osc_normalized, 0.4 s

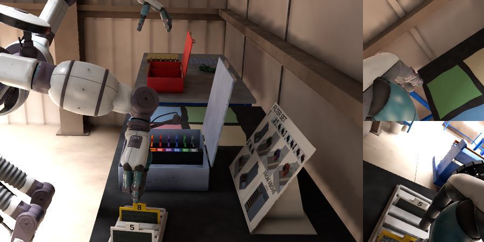R 676 -754 968, 0 -3 -100, -25 -97 3, 7, tips 22 39 153, 24 77 155, 9 54 92. L 686 307 1281, 0 0 -100, -100 0 0, 119, tips 21 13 152, 30 -130 154, 6 -130 154. Base. Camera 745 -1747 1535, 4 94 -34, 100 -3 3

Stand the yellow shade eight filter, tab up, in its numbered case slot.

[0.002, -0.001, -0.015, 0.000, 0.000, 0.000, 0.88, 0.000, 0.000, 0.000, 0.000, 0.000, 0.000, 0.000, 0.000, 0.000, 0.000, 0.000, 0.000, 0.000, 0.000, 0.000, -1.00, 0.000, 0.000, 0.000, 0.000, 0.000, 0.000, 0.000, 0.000, 0.000, 0.000, 0.000, 0.000]
